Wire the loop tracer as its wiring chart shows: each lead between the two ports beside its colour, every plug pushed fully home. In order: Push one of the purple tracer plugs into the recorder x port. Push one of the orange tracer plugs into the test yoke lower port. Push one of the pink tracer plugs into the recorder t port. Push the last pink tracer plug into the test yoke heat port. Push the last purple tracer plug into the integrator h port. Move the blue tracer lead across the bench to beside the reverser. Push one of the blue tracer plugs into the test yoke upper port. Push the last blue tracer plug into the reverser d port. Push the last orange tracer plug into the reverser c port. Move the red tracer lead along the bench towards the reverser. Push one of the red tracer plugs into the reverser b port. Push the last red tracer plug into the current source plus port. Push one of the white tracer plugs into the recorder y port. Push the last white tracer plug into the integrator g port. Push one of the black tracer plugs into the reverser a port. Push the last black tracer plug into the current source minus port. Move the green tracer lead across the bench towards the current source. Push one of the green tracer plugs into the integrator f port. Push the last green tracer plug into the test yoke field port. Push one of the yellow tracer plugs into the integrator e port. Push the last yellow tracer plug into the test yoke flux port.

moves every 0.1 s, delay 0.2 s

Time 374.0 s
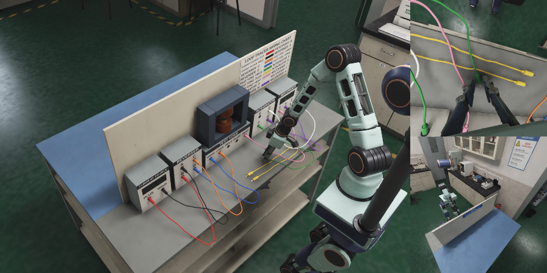C545 R576815530475597508469500405024e621666509

R503502499
hold
hold
R502502499499500499490
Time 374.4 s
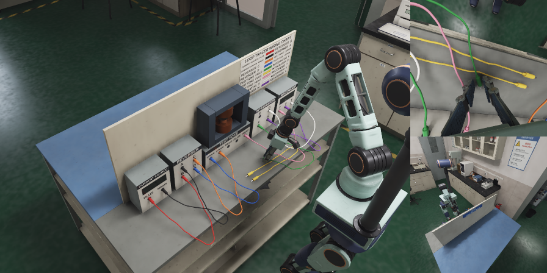C545 R577816530475596509469500405024e620666509

R502502499499500499490
R502502500500500499478
hold
hold
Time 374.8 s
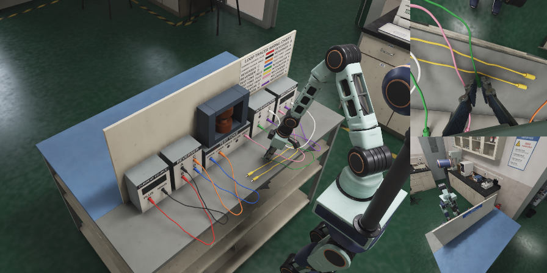C545 R577816530475597508469500405014e621666510

hold
hold
hold
R500495500
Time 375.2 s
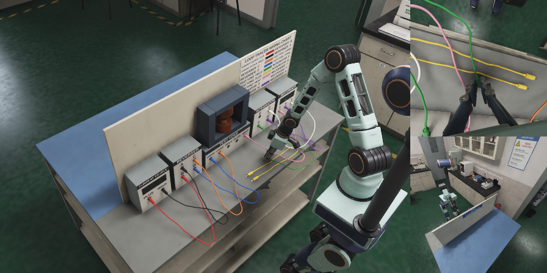C545 R577816530475597508469500405011e620666509

R500485500
R499472500
R498461499499501500500
R489464498498505500500
R472477496497512499500
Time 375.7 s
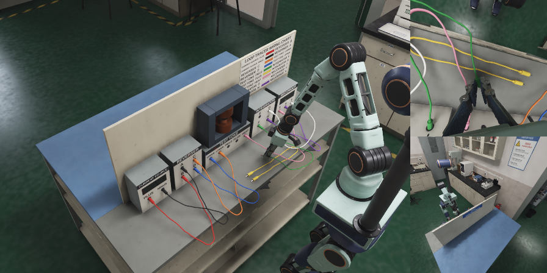C545 R577810530476597509469501405011e625662506

R458489494497517498500
R454496492499519498500
R454499491501520499500
R455501492503520500500
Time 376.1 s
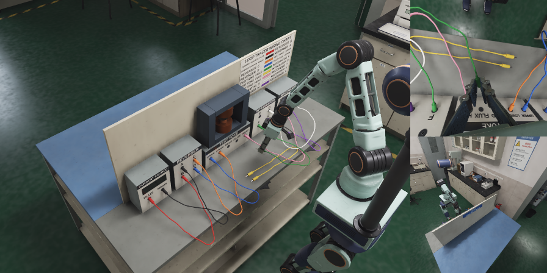C545 R567799528479597509454498411011e623657499

R459505495504517502500
R466508500504513504500
R474509506503509504500
R481508511502504502500
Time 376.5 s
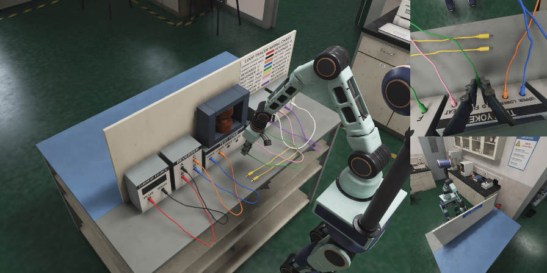C545 R548800525483597517431500427011e602659488

R489505510
R496502505
hold
hold
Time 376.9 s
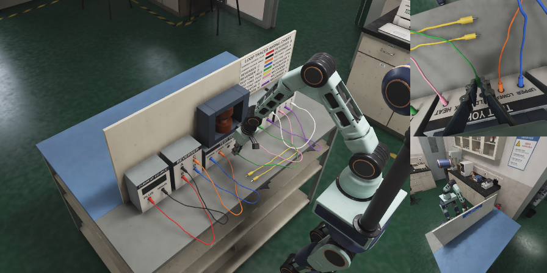C545 R539803529481596521425500433011e593663487

R500500500
R498500503
R496500506
R494500508e502504509
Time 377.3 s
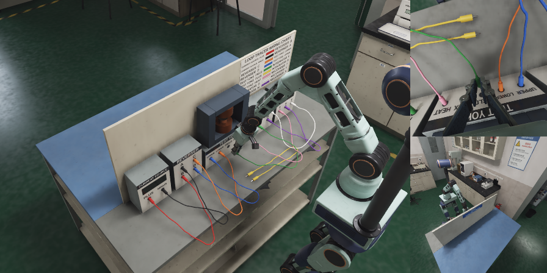C545 R539803529481596522426500433011e593663487

R493499508
R494500508
R493500508
R493500508
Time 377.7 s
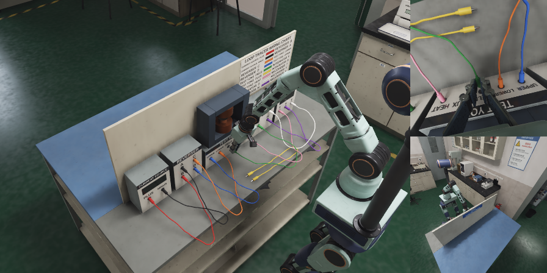C545 R536803532481596521426500433011e594665490

R491500510
R491500509
R491500510
R490501511
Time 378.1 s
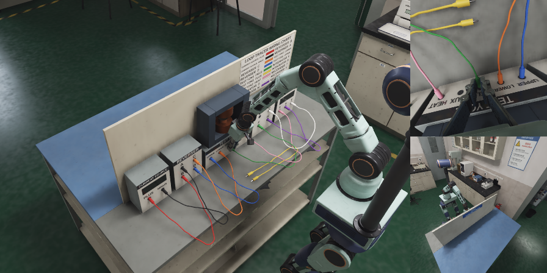C545 R534803535482596521426500433011e593667492

R490501510
R490501511
R491501510
R494501507
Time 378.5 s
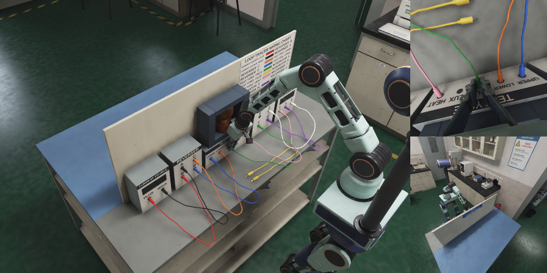C545 R533803536482596520426500433011e593668494

R497501503
R499500501
R500500500
hold
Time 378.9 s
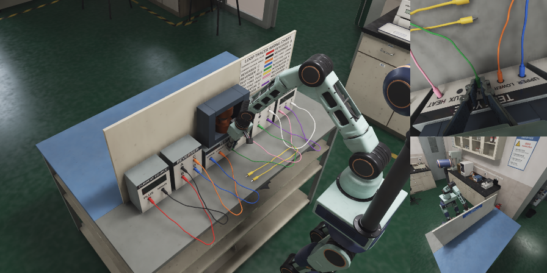C545 R534803536482596521426500433011e593667493

hold
R500500500500500500514
R500500500500500500513
hold
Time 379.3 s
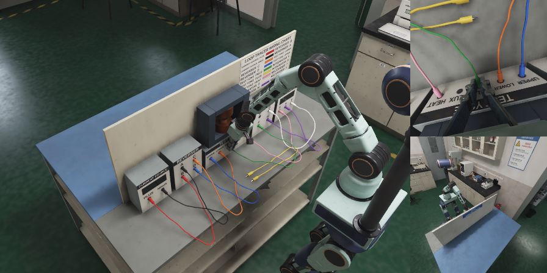C545 R534803536481596521426500433011e593667492

hold
hold
hold
R501494499
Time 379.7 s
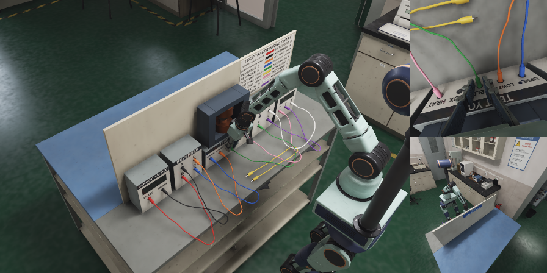C545 R534803536481596521426500433024e593667492

R503483496
R508477491500495500500
R513481484500487500500
R517490481500480500500
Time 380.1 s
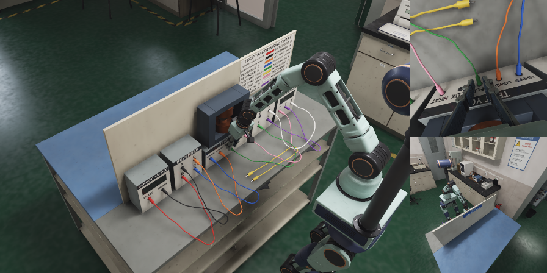C545 R534798534481596521426500432024e595665491

R517498480500477500500
R517503480499475500500
R516504481499474499500
R516502483499474499500
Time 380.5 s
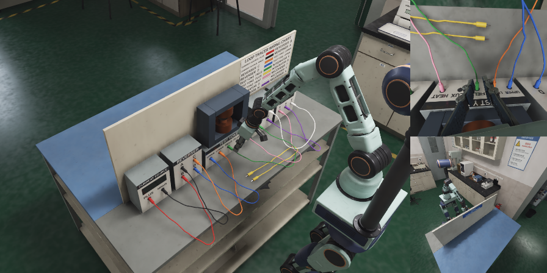C545 R542795526475596515450501414024e606658492

R515503482499474499500
R516504482499474500500
R515503482500474500500
R515503482500474500500
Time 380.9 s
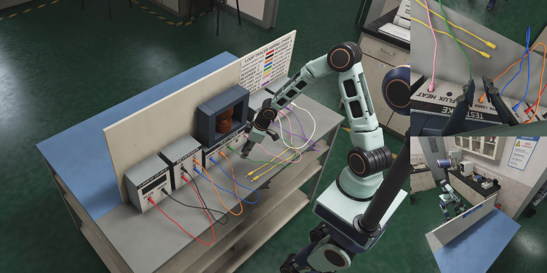C545 R548796518473596504487500401024e617658499

R515504481500474499500
R514504482499475499500
R513504482499476499500
R513505484500478499500e516512515
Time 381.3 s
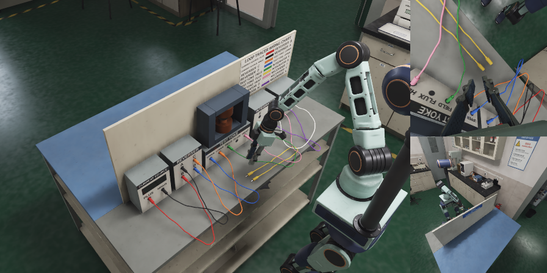C545 R555797510474596494525501403024e627661506

R511506486500480500500e512511513
R508508489500484500500e505510511
R506513492500489499500
R503513496500495499500
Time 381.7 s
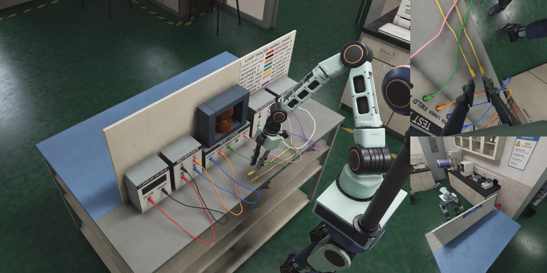C545 R560799504478596486555500416024e633665512

R501507499500498500500
hold
hold
hold
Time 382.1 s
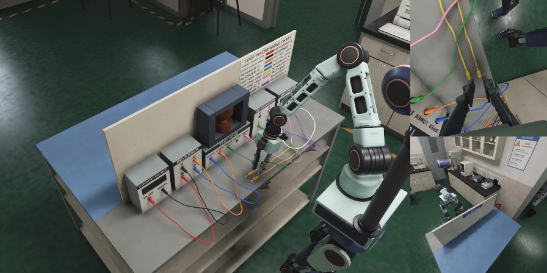C545 R561804502480597484561500421024e632668515

R501502500502501497500
R503505501505501493500
R503509501507500490500
R504513501508500489500
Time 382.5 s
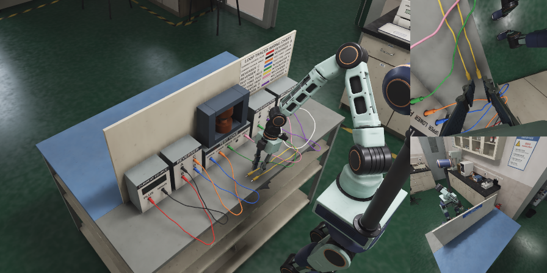C545 R562804502482597487561500420024e630668514

R503517501506500492500
R501520501504500496500
R500521500
R498519498
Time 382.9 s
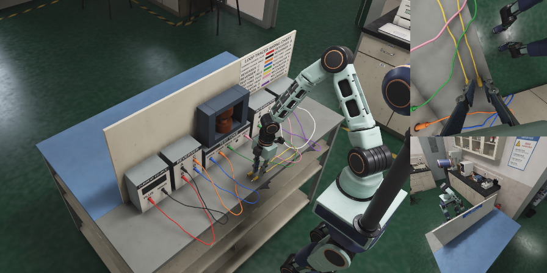C545 R563810503495600496561499420024e616667508

R495510496
R492503494
R492503494
R493503495500500500500
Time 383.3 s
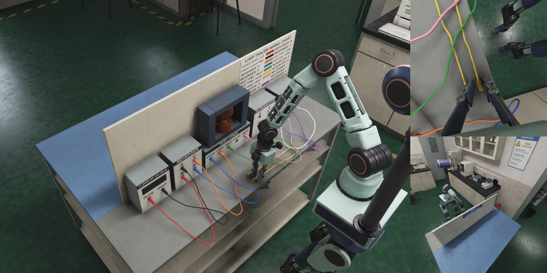C545 R562816502496600497560500420024e609670508

hold
hold
R498503498
hold
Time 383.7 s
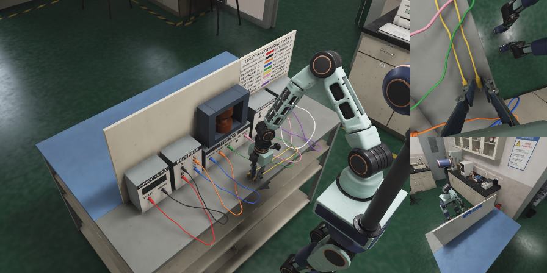C545 R560816501497600498560500420024e606671507

R498503498499500501490
R498503498499500501490
R498503498499500501490
R499503500500500500484
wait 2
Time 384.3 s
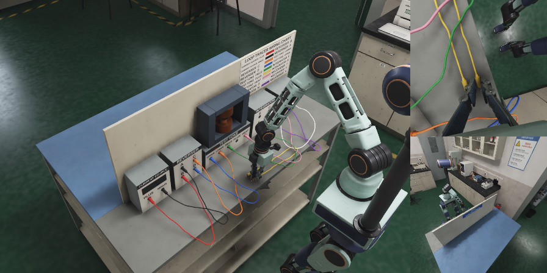C545 R560817500496600497560500420014e606671507

R500502500
hold
R501501501
R506494504
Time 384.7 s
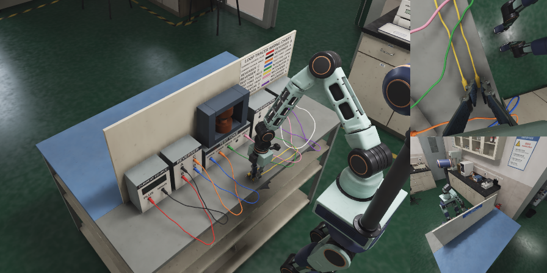C545 R560817500496600497560500420011e606671507

R511483509
R508469510500505501500
R502460509499511500500
R497458510499516500500
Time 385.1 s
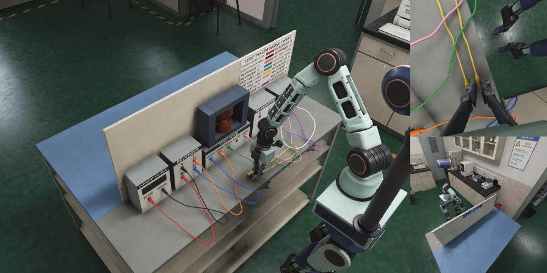C545 R562812503496600497559500420011e610668507

R495460513499520500500e523482487
R496462514499522500500e519484486
R498462516500523500500e517484484
R501464519500522500500e515485484
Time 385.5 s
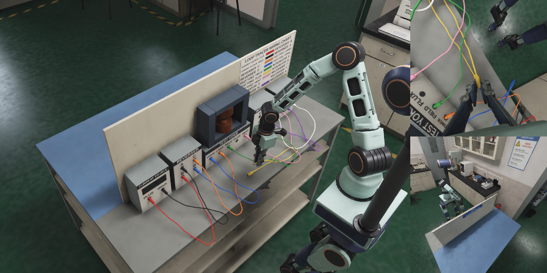C545 R561794507495600498537500407011e621659502

R504465523499522500500
R509467526499522500500
R514471529500522499500
R518476531500521499500
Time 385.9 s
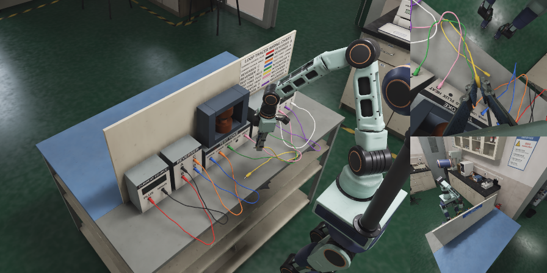C545 R563778516494600500504500400011e629652494

R520481533500521500500
R522487533500522500500
R523493532500523500500
R521501530500523500500
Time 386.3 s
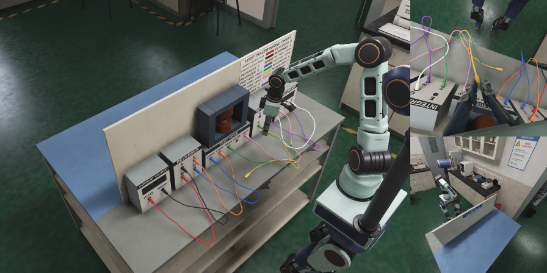C545 R571768530494600502472500404011e634648489

R520507529501523500500
R518513530501522500500
R516519532500521500500
R510527535500516500500e497519529
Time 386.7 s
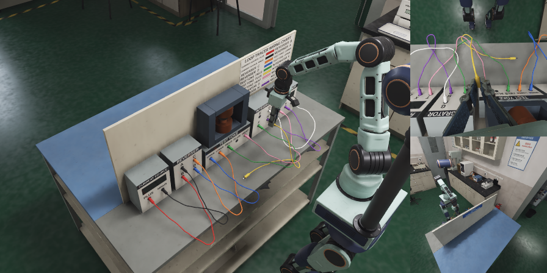C545 R580769543495600503441500419011e636649491

R504532535501510500500e495523532
R497529531501505500500e492524529
R490523525e490522523
R488516519e490517517
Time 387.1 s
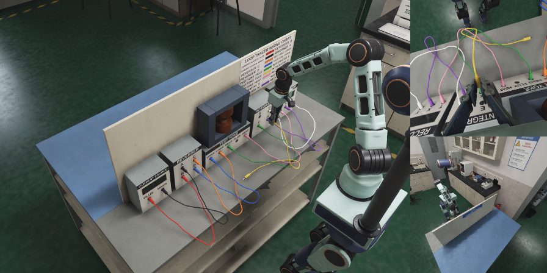C545 R583781558496600504425499434011e635657503

R489510514501499500500e492512512
R494504508e496506506
hold
hold
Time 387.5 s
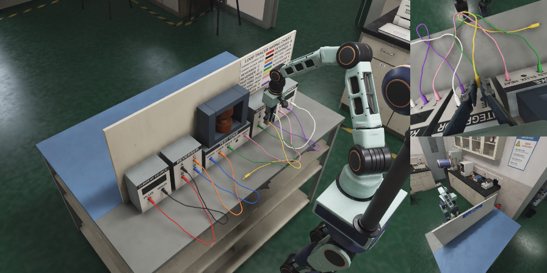C545 R579788565496600504425500434011e631665511

hold
R497500502
R495499505
R493499507
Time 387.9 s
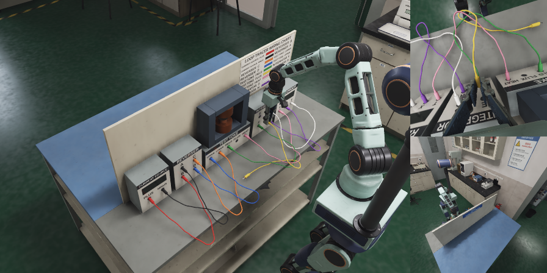C545 R579788566496600505425500434011e630665511

R493500507
R493500507
R494500507
R493500508
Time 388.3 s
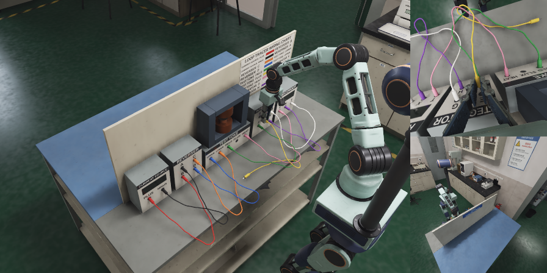C545 R576787569496600504425500434011e629667513

R493500508
R492500509
R492500509
R492500509
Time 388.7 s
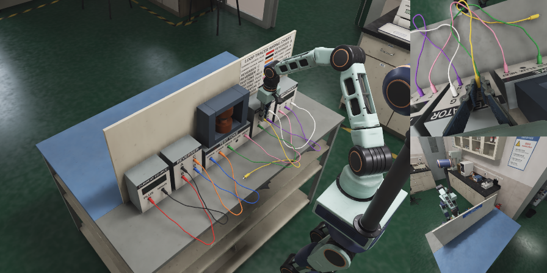C545 R574787571496600504425500434011e627670515

R491501510
R493501508
R493501507
R496501504
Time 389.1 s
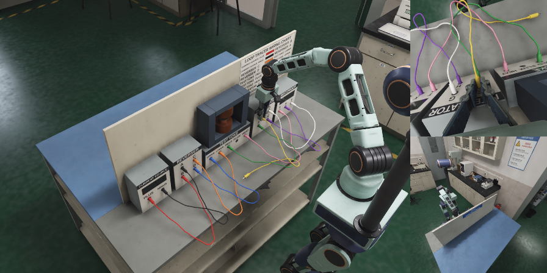C545 R573787572497600503425500433011e626672516

R499501500
R501501498
R502500497
hold
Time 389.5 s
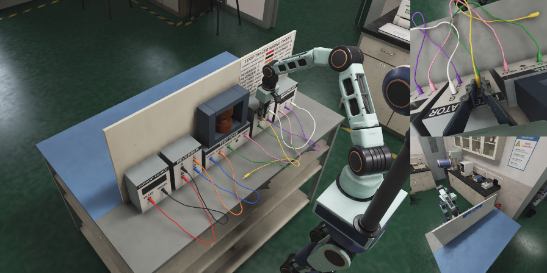C545 R573787572496600504425500433011e626671515

R502500497
hold
hold
R500499500500500500500
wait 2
